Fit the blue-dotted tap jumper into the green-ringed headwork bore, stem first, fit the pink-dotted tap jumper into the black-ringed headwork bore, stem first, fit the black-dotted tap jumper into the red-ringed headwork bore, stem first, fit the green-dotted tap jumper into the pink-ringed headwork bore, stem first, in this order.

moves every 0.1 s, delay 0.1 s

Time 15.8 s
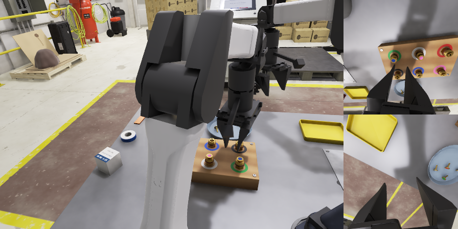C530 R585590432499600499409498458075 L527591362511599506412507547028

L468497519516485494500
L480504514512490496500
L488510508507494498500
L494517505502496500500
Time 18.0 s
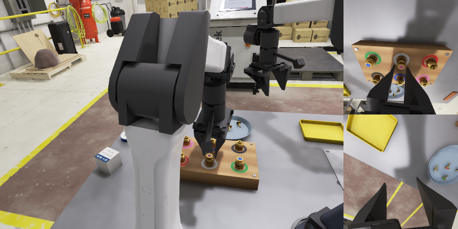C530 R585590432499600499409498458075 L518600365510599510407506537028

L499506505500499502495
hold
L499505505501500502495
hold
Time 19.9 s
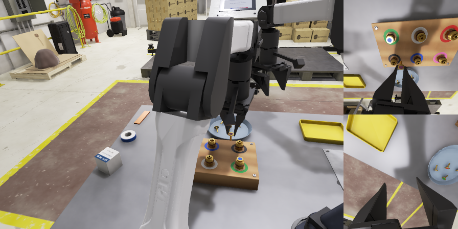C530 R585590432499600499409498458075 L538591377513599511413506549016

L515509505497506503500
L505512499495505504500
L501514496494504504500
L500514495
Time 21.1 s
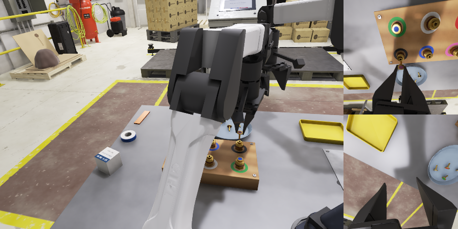C530 R585590432499600499409498458075 L541593379512599508414506552016

L501498500500495499500
hold
hold
L501506499498498501500
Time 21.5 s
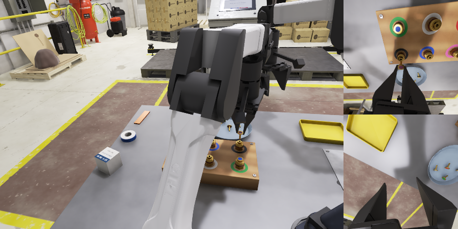C530 R585590432499600499409498458075 L541593379512599508413506549016

L501512499496498502500
L501516499
L501518499495498502500
L501519499495498502500
L501518499495498502500
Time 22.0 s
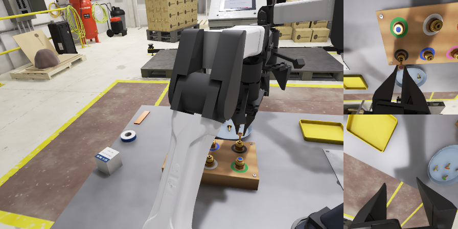C530 R585590432499600499409498458075 L541595379511599507413506548016

L501517499495498502500
L501516498495498502500
L499514495494498503500
L497511492493499504500
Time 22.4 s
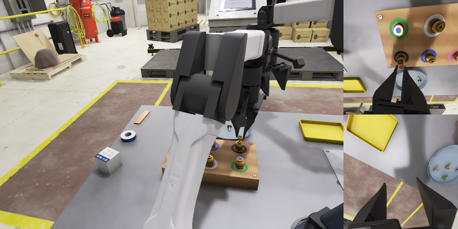C530 R585590432499600499409498458075 L541597379510599505412506548016

L496510491
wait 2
L501503500501499499508
L505498507508500495500
L502500506509500496500
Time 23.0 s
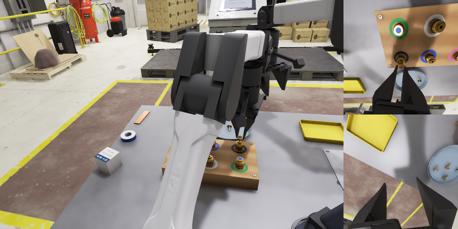C530 R585590432499600499409498458075 L541597379510599505412506548016

L499500503509500497500
L498493503
L498492503
hold
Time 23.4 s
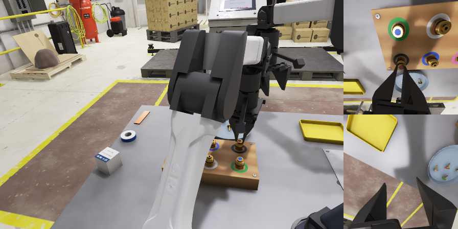C530 R585590432499600499409498458075 L541600379511599508412506548016

hold
L499492503505500500512
hold
hold
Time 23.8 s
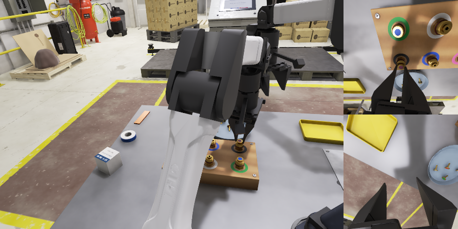C530 R585590432499600499409498458075 L541600379511599509412506548028

L499491503
hold
hold
hold
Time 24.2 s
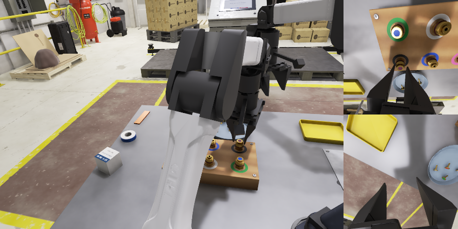C530 R585590432499600499409498458075 L541601379511599509412505548028

hold
L498483496499500501500
L494475490495499503500
L487457493497495501500
L477447497501490499500
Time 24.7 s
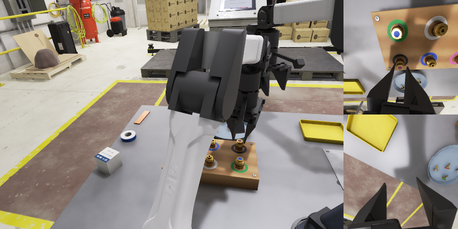C530 R585590432499600499409498458075 L540596379511599508412505548028

L455459490500483499500
R498500500501499501460 L432473483498477500500
R489499501505491505460 L420480481499474498500
R478499502509482509468 L420486484500473496500
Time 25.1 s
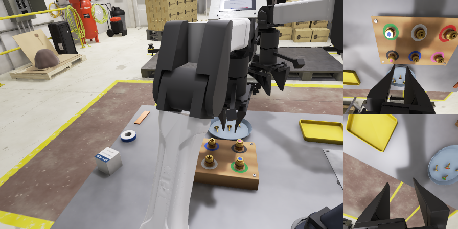C530 R584590432498600499410498457038 L525588376509599508406506532028

R466499501514472513500 L425490487502474496500
R456496500518464517500 L429492489503475495500
R451492499520461519500 L429492490504476496500
R451491497520460519500 L426492490503478497500
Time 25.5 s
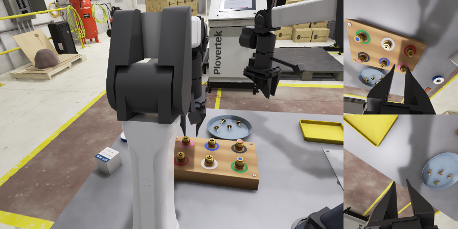C530 R576592429489599505424495435028 L501587370507599508400507505028

R453493495519462518500 L425490487501479498500
R455495492517464517500 L425491483498480498500
R460495492515467515500 L431494484497481497500
R464495493513472513500 L439497486496483497500
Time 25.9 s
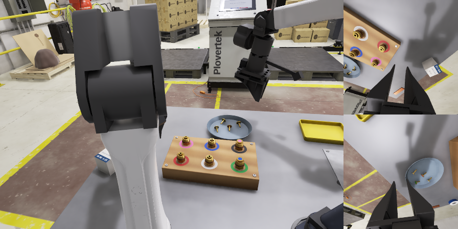C530 R565592425474596511449496414028 L477586368505599510402507480028

R471494495511477511500 L452497489496486497500
R478494496509483509500 L465497494498490497500
R485494498507488508500 L478498498498494497500
R490493499
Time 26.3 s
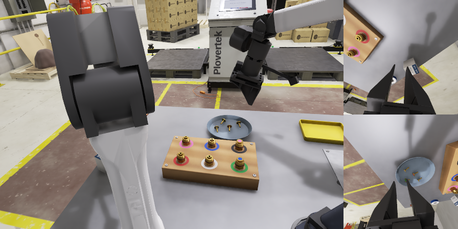C530 R559593423466594511465499406028 L463585365504599510406507466028

hold
hold
hold
hold
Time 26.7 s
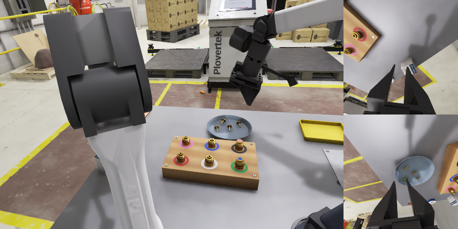C530 R558593423465593512467499406028 L462585365505600509407507465028

R497502498497513498500
R498510497491529494500
R496514496486545491500
R494518497483555489500
R493519496482560489500
